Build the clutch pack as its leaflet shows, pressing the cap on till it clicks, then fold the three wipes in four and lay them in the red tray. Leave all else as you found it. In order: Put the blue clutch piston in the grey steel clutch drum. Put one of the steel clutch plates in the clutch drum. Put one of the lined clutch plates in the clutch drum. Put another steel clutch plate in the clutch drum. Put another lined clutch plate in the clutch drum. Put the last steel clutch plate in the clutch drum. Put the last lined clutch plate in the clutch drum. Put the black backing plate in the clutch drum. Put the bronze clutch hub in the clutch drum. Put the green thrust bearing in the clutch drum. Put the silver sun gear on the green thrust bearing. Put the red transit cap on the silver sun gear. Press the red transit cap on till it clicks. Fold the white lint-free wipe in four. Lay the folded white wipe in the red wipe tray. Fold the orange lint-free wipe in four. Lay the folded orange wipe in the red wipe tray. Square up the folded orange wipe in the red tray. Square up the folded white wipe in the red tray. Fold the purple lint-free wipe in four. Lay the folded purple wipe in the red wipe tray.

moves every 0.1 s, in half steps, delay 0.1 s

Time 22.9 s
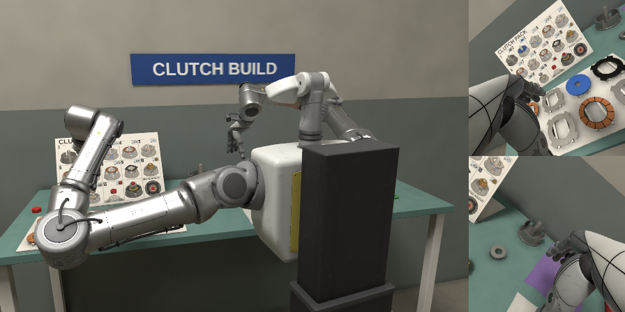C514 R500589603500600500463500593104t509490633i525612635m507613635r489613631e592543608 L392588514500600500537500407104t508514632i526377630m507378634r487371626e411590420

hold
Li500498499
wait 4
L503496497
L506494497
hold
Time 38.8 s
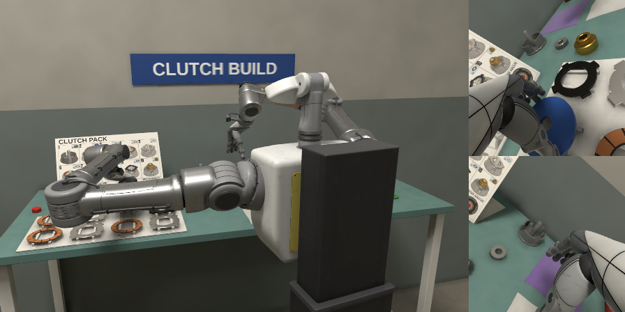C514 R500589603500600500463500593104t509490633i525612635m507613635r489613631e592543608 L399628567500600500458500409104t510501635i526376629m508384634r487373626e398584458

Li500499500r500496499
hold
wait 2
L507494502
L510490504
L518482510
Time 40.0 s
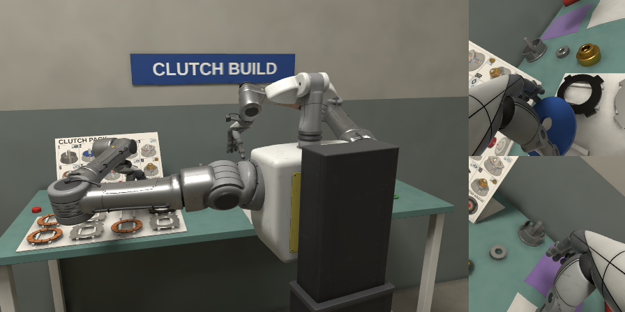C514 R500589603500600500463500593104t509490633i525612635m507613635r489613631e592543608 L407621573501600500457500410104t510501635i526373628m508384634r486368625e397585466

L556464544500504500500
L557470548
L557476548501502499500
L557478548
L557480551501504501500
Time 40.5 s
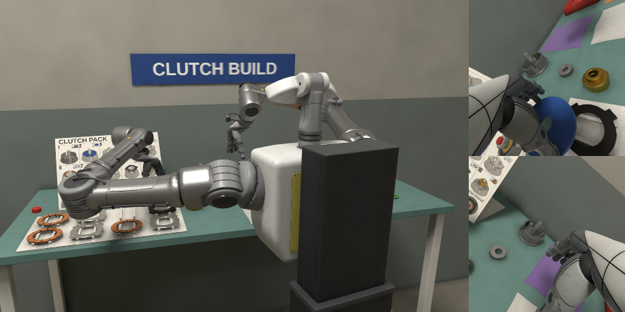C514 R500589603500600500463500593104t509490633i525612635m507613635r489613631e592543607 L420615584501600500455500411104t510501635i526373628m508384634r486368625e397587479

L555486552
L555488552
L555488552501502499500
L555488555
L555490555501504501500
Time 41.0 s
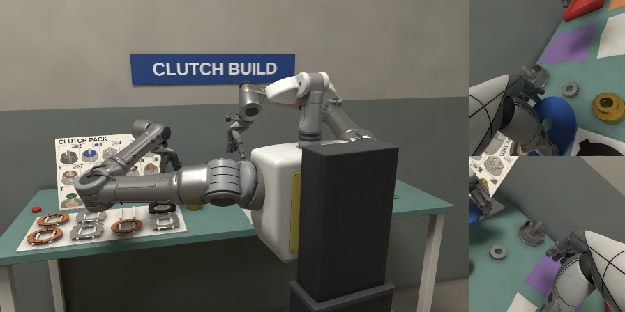C514 R500589603500600500463500593104t509490633i525612635m507613635r489613631e592543607 L436611600501600500453500412104t510501635i526373628m508384634r486368625e402590501

L551490556
L547490558
L542490562501502499500
L538492566
L532494569501502501500
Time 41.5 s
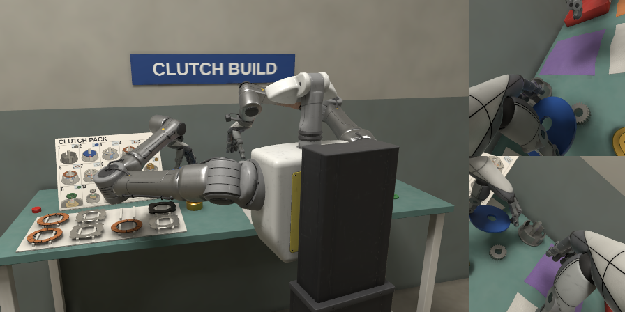C514 R500589603500600500463500593104t509490633i525612635m507613635r489613631e592543607 L447610615501600499451500413104t510501635i526373628m508384634r486368625e408590516

L530494569501502501500
L525496570501502501500
L520496573501502501500
L517498573501502501500
L514498572501502501500
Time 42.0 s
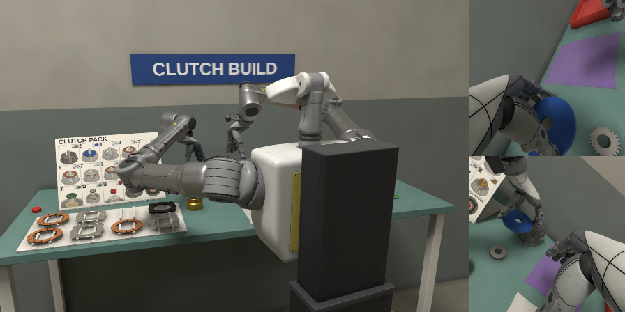C514 R500589603500600500463500593104t509490633i525612635m507613635r489613631e592543607 L454609636500600498449499414104t510501635i526373628m508384634r486368625e422587537

L514498572
L514496572501502501500
L513496568
L511498561501500501500
L509498550501500501500
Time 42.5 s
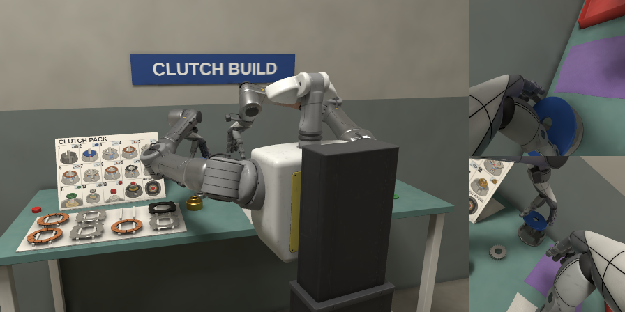C514 R500589603500600500463500593104t509490633i525612635m507613635r489613631e592543607 L457609654500600497447498415104t510501635i526373628m508384634r486368625e436582551

L506500538
L504502521
L501506504501500501500
hold
L499500496
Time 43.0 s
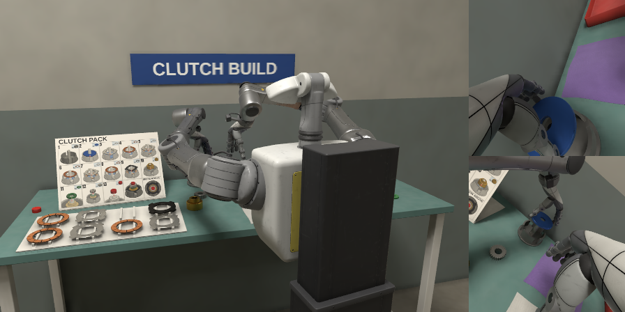C514 R500589603500600500463500593104t509490633i525612635m507613635r489613631e592543607 L459611663500600497447497415104t510501635i526373628m508384634r486368625e448577558

hold
hold
hold
hold
L500496494
L500496492
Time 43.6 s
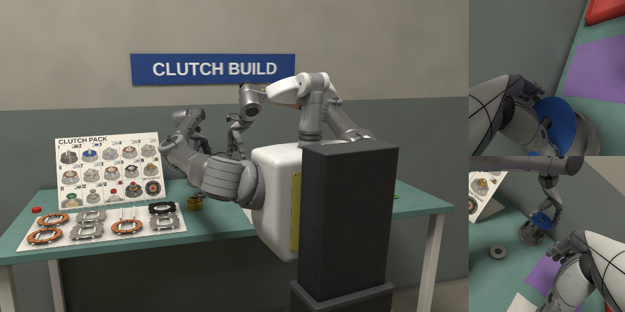C514 R500589603500600500463500593104t509490633i525612635m507613635r489613631e592543607 L459611663499600497447497415104t510501635i526373628m508384634r486368625e448577558

hold
hold
hold
L503498497
L503500497
L503504497
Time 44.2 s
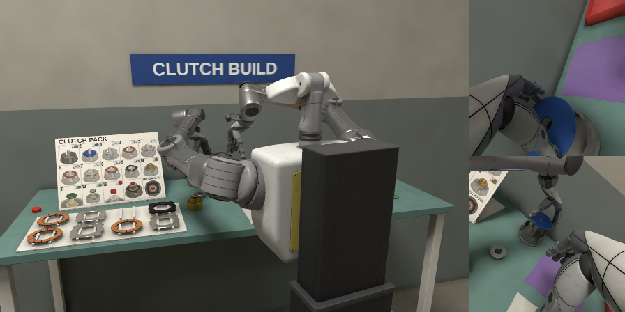C514 R500589603500600500463500593104t509490633i525612635m507613635r489613631e592543607 L459611663499600497447497415104t510501635i526373628m508384634r486368625e447577558

L502508496
L502510496
L502512496
L502516496
L502520496
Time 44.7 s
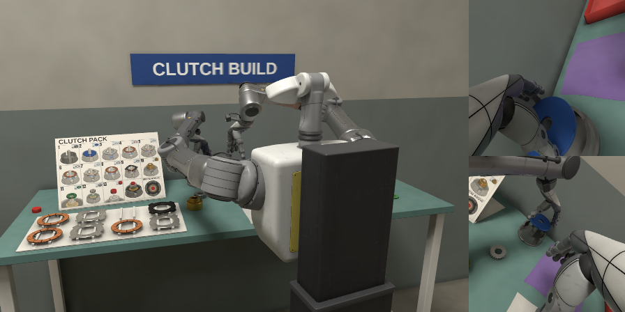C514 R500589603500600500463500593104t509490633i525612635m507613635r489613631e592543607 L459614663499600497447497415104t510501635i526373628m508384634r486368625e447579558

L503520494
L503520494
L502518496e507502504
L503518497
L502516496
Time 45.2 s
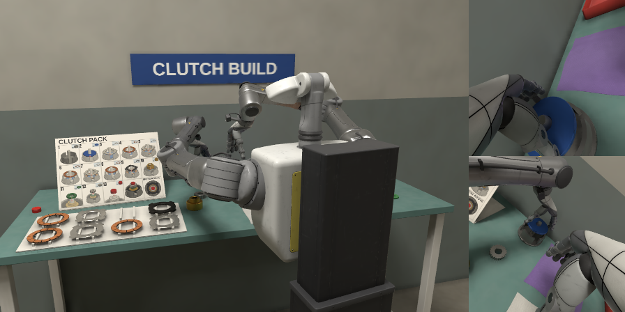C514 R500589603500600500463500593104t509490633i525612635m507613635r489613631e592543607 L459621663499600497447497415104t510501635i526373628m508384634r486368625e447582557

L502516496
L502512496
L502508496
L502504496
L502502496
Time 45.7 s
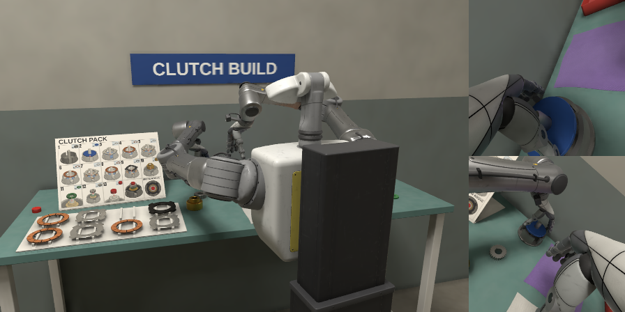C514 R500589603500600500463500593104t509490633i525612635m507613635r489613631e592543607 L459625663499600497447497415104t510501635i526373628m508384634r486368625e447584557

hold
hold
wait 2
L504498496
L504500496
L503502494
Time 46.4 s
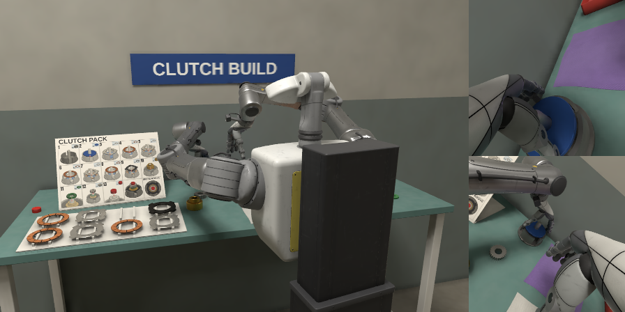C514 R500589603500600500463500593104t509490633i525612635m507613635r489613631e592543607 L459626663499600497447497415104t510501635i526373628m508384634r486368625e447585557

L502504496
L502508496
L502510496
L502510496
L502510496
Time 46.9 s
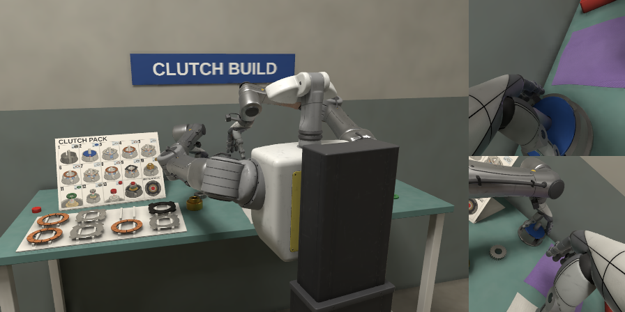C514 R500589603500600500463500593104t509490633i525612635m507613635r489613631e592543607 L459629663499600497447497415104t510501635i526373628m508384634r486368625e447586557

L503510494
L502510496
L502508496
L502508496
L502508496
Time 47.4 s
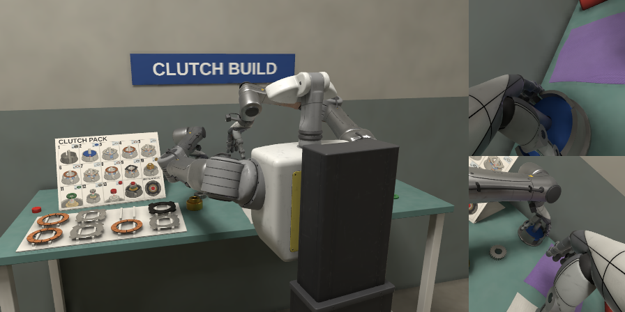C514 R500589603500600500463500593104t509490633i525612635m507613635r489613631e592543607 L459632663500600497447497415104t510501635i526373628m508384634r486368625e447588557

L502506496i500497498
L502506496
Li500499500
L502500496i499505503
Li499505503m500515501
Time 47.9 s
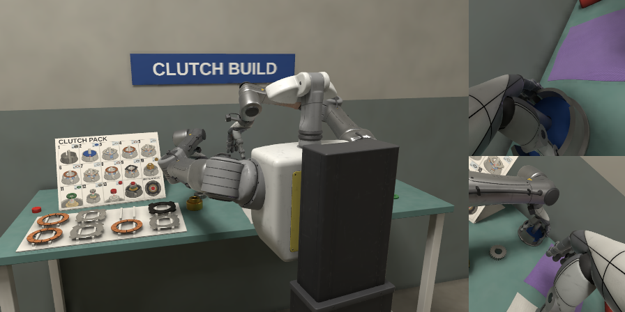C514 R500589603500600500463500593104t509490633i525612635m507613635r489613631e592543607 L459634663500600497447497415104t510501635i526369626m508384634r486368625e447589557

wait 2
Lt501490502i500501500m500508501
Lt500501500i500501500m500501500
Li500499500m500499500r500499500
Lt500501500r500499499
Lt500502499i500499499m500498499r500498499
Lt500502499i500499499m500498498r500498498
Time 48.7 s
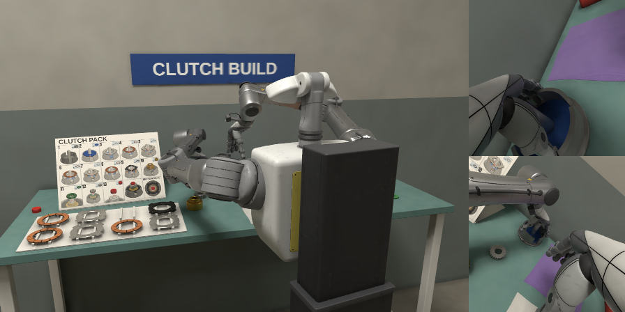C514 R500589603500600500463500593104t509490633i525612635m507613635r489613631e592543607 L459634663499600497447497415104t510502635i526368625m508383634r486367624e447589557

Lt499506497i500496497m500495497r500496496
Lt498515494i499499498m499492495r501499497
L502498496t498519493i499501498m499490493r502499497
Lt497520492i499500497m499489491r502498496
Lt498514493m499491493r501499496
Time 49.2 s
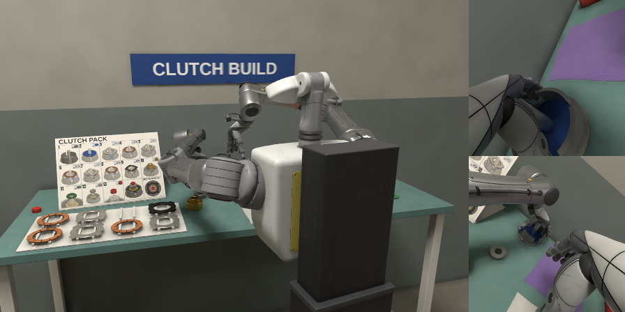C514 R500589603500600500463500593104t509490633i525612635m507613635r489613631e592543607 L459634663499600497447497415104t508518629i526368623m508373626r488365620e447589557

Li499500499m499495497r500501498
Lt499505497r500503500
hold
Lm500501500
Lt500501498
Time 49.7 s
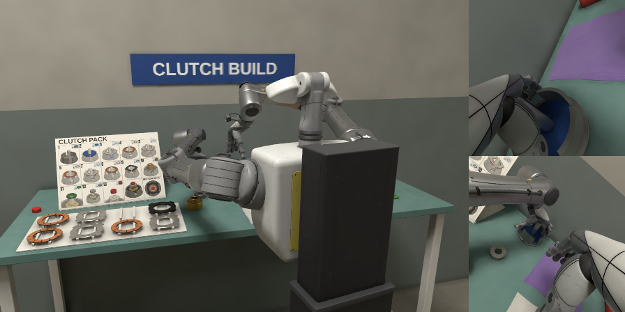C514 R500589603500600500463500593104t509490633i525612635m507613635r489613631e592543607 L459634663499600497447497415104t506531623i525367621m507367622r488366618e447589557

hold
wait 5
L502492496t500496504i500504503m500503503r500504503
L502484496t500495504i500502501m500501500r500505504
L502470496t499491505i500505503m500502501
L502456496t500499500i500502502m500502502
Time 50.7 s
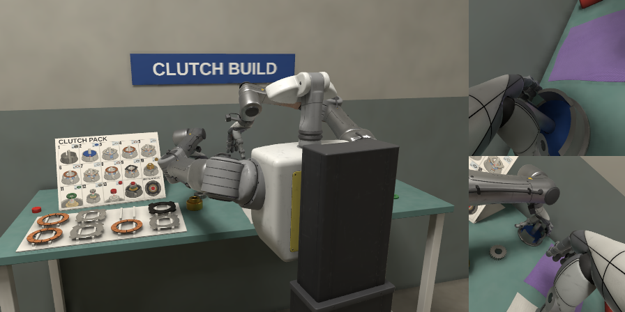C514 R500589603500600500463500593104t509490633i525612635m507613635r489613631e592543607 L459633663499600497447497415104t507528625i525370623m507369623r488369620e447589557

L502440496t499498501i500501500m500500501
L503428494t498492504i500505502m500503501
L503418489t500502499i500500501m500501501
L499420479t499501499i500500501
L494442453t499505497i500503503m500505505r500505504e453484473
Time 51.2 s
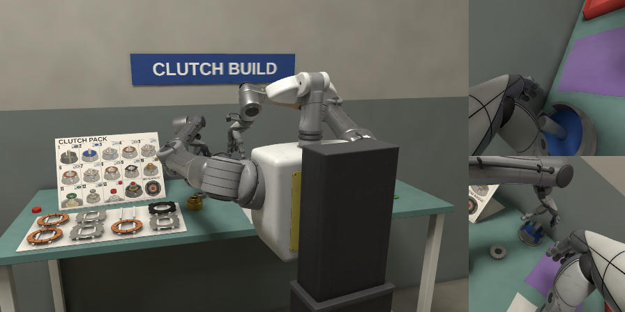C514 R500589603500600500463500593104t509490633i525612635m507613635r489613631e592543607 L459615662499600497447497415104t507523628i524373625m507372625r488371622e445579556

L490470426t500500499i500501501m500502502r500502501
L484490411501498499500t500502499i500499499m500499499r500499499
L484498408
L485500409
L488500409499500499500
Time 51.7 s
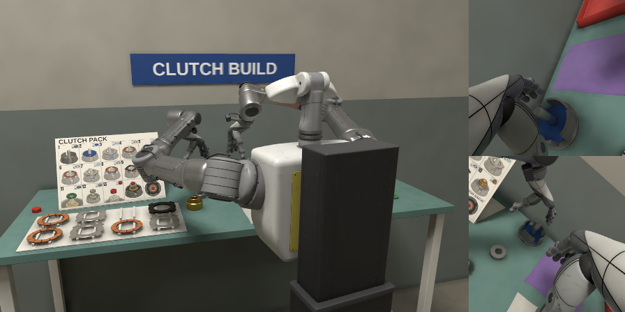C514 R500589603500600500463500593104t509490633i525612635m507613635r489613631e592543608 L455609642499600499448499415104t507526626i525373625m507372625r488371622e423585538

L488502409500498497500
L486502411
L485504409
L486506411
L486508411
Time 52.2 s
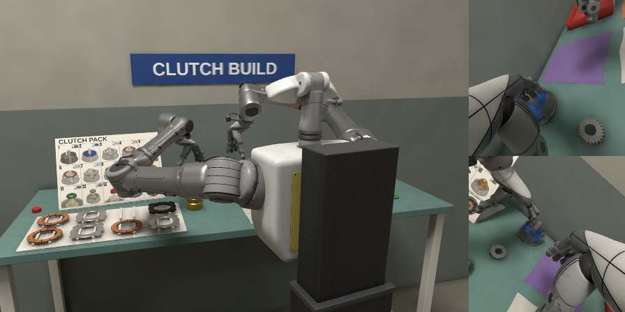C514 R500589603500600500463500593104t509490633i525612635m507613635r489613631e592543608 L451609618500600500449500414104t507526626i525373625m507371625r488371621e409590518

L486508411
L486508411
L488510412
L486512411
L485514412497500500500
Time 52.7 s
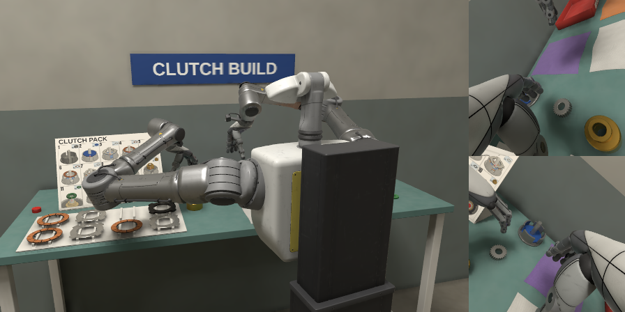C514 R500589603500600500463500593104t509490633i525612635m507613635r489613631e592543608 L447611598500600500449500414104t507526626i525373625m507371625r488371621e402591500

L485514412
L486512413
L488512412e489472405
L486514411e495462402
L486514411497500500500
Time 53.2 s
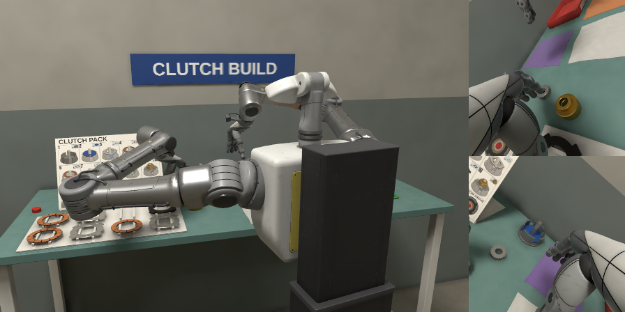C514 R500589603500600500463500593104t509490633i525612635m507613635r489613631e592543608 L443615572500600500449500414104t507526626i525372625m507371625r488371621e397584469

L485512412
L484514413
L485518415
L489530428
L494540445
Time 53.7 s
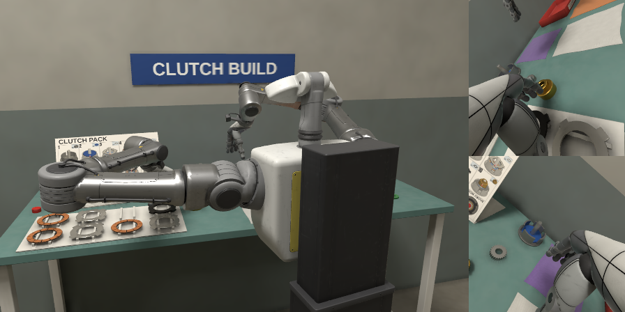C514 R500589603500600500463500593104t509490633i525612635m507613635r489613631e592543608 L438619551500600500449499414104t507526626i525372625m507371625r488371621e400568446

R503500500 L496546470
L499542487
L502530496
L502518496499500501500
hold
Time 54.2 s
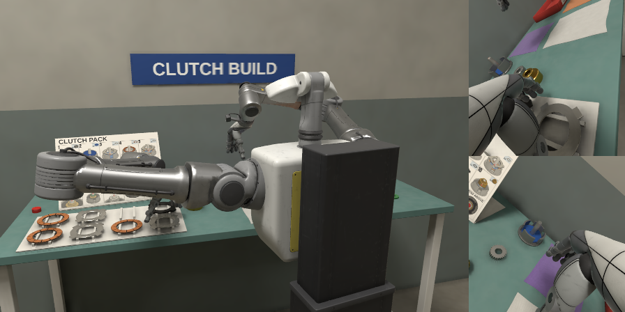C514 R500589603500600500463500593104t509490633i525612635m507613635r489613631e592543608 L437630544500600499449499414104t507526626i525372625m507371625r488371621e403562440

hold
hold
hold
hold
hold
L503498500
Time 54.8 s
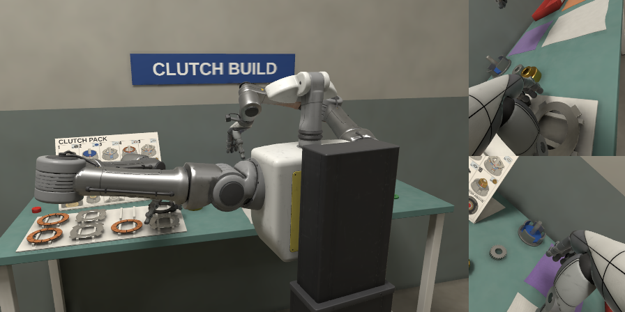C514 R500589603500600500463500593104t509490633i525612635m507613635r489613631e592543608 L437631544499600498449498414104t507526626i525372625m507371625r488371621e403563441

hold
hold
hold
L503500497
L503502497
L503506497
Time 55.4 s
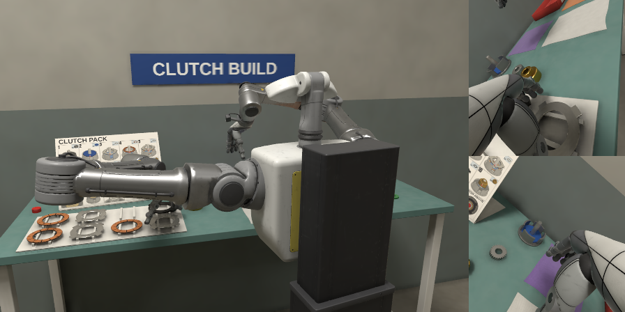C514 R500589603500600500463500593104t509490633i525612635m507613635r489613631e592543608 L437632544499600498449498414104t507526626i525372625m507371625r488371621e402564441

L501510499
L501514499
L501518499
L503518497
L503514497
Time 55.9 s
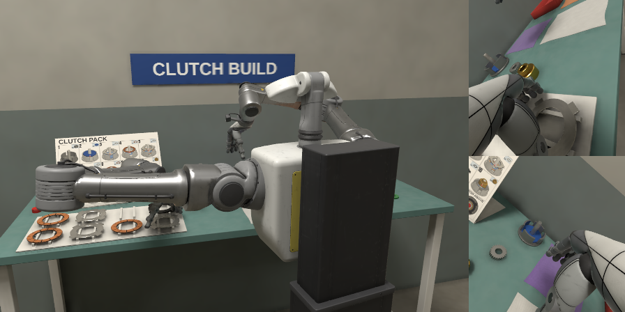C514 R500589603500600500463500593104t509490633i525612635m507613635r489613631e592543608 L437636544499600498449498414104t507526626i525372625m507371625r488371621e402569441

L503508497
L503504497
hold
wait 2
Lt500497502m500504504
L501498499t502486507m500509504
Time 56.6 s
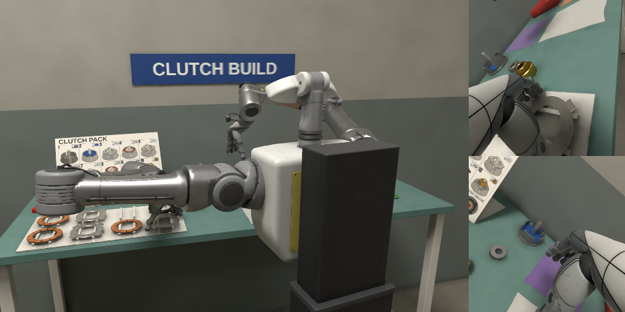C514 R500589603500600500463500593104t509490633i525612635m507613635r489613631e592543608 L437638544499600498449498414104t507526626i525372625m507371625r488371621e402571441

Lt501488505m501509503
Lt502483505m501507503
Lt504471506m500504504
Lt504474506m500509503
Lt503480505m500515502
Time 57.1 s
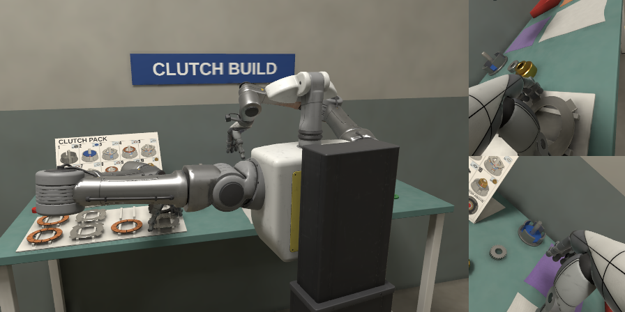C514 R500589603500600500463500593104t509490633i525612635m507613635r489613631e592543608 L437638544499600498449498414104t509511632i525372625m507375629r488371621e402571441

Lt501488503m500521503
hold
Lt501486503m500519503
Lt501485503
hold
hold
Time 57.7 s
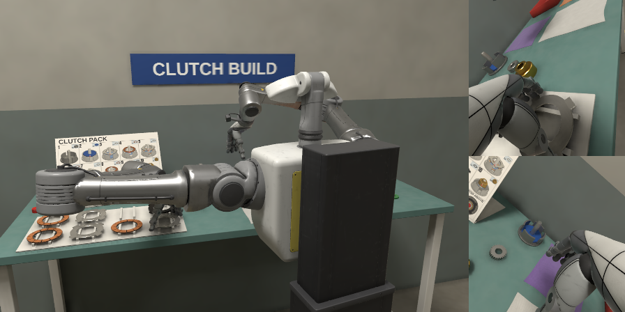C514 R500589603500600500463500593104t509490633i525612635m507613635r489613631e592543608 L437638544499600498449498414104t509509633i525372625m507374629r488371621e402571441

L501498499
L501494499
L503490497
L503488497
L504482499
L503478500
